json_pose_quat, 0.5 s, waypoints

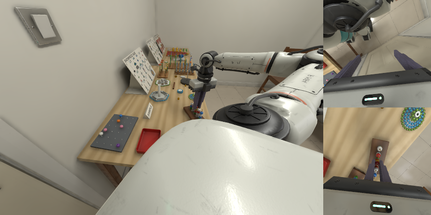R 186 -607 86, 0 0 -100, -66 -75 0, 16. L 195 285 290, 0 0 -100, 0 100 0, 128. Base. Head -60 39. Camera 113 -74 486, 39 -67 -63, -87 -50 0
{"right": {"position": [0.186, -0.607, 0.086], "rotation": [0.002, -0.936, 0.352, 0.001], "gripper": 0.016}, "left": {"position": [0.195, 0.285, 0.290], "rotation": [0.000, 0.000, 1.000, 0.000], "gripper": 0.128}, "base": [0.000, 0.000, 0.000], "head": [-1.045, 0.688]}

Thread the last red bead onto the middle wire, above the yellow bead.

{"right": {"gripper": 0.031}}
